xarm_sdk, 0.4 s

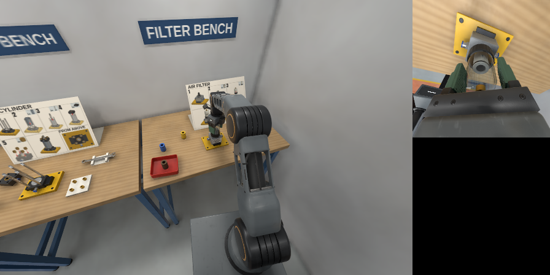R 603 5 119, 0 0 -100, 64 -77 0, 60. Camera 19 154 659, 69 -11 -72, -16 -99 0
arm.set_servo_cartesian([602.9, 5.3, 119.5, -180.0, -0.1, 40.0])
arm.set_gripper_position(545)

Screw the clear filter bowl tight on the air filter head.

arm.set_servo_cartesian([602.9, 5.4, 119.4, -180.2, -0.2, 60.6])
arm.set_gripper_position(543)
